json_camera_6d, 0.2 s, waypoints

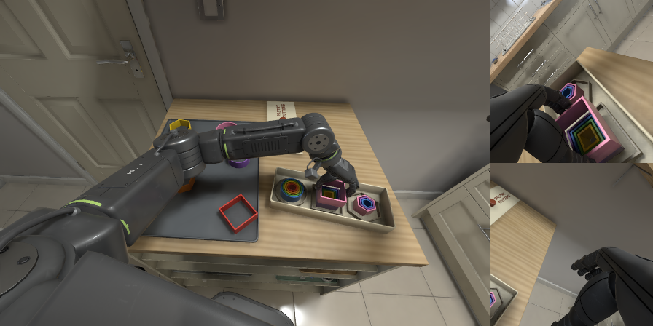R 409 -41 302, 0 63 77, 32 -73 60, 81, tips 13 -10 103, 18 89 104, 3 90 105, -11 90 102, -24 88 86. L 240 73 540, 0 63 78, -97 -18 15, 61, tips 13 -2 104, 20 -75 105, 5 -76 105, -8 -34 48, -18 -35 44. Base. Head 18 51. Camera 529, 0 -63 -77
{"right": {"position": [0.409, -0.041, 0.302], "rotation": [-0.949, -0.244, 0.200, 0.315, -0.733, 0.603], "gripper": 0.081, "thumb": [0.013, -0.010, 0.103], "index": [0.018, 0.089, 0.104], "middle": [0.003, 0.090, 0.105], "ring": [-0.011, 0.090, 0.102], "little": [-0.024, 0.088, 0.086]}, "left": {"position": [0.240, 0.073, 0.540], "rotation": [-0.236, 0.757, -0.610, -0.972, -0.184, 0.148], "gripper": 0.061, "thumb": [0.013, -0.002, 0.104], "index": [0.020, -0.075, 0.105], "middle": [0.005, -0.076, 0.105], "ring": [-0.008, -0.034, 0.048], "little": [-0.018, -0.035, 0.044]}, "base": [0.000, 0.000, 0.000], "head": [0.321, 0.883]}

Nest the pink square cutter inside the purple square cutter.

{"right": {"position": [0.409, -0.041, 0.302], "rotation": [-0.949, -0.243, 0.201, 0.315, -0.734, 0.602], "gripper": 0.081, "thumb": [0.013, -0.010, 0.103], "index": [0.018, 0.089, 0.104], "middle": [0.003, 0.090, 0.105], "ring": [-0.011, 0.090, 0.102], "little": [-0.024, 0.088, 0.086]}, "left": {"position": [0.241, 0.082, 0.550], "rotation": [-0.236, 0.762, -0.604, -0.972, -0.185, 0.146], "gripper": 0.047, "thumb": [0.014, -0.017, 0.104], "index": [0.019, -0.068, 0.105], "middle": [0.005, -0.068, 0.105], "ring": [-0.008, -0.034, 0.048], "little": [-0.018, -0.035, 0.044]}, "base": [0.000, 0.000, 0.000], "head": [0.321, 0.883]}
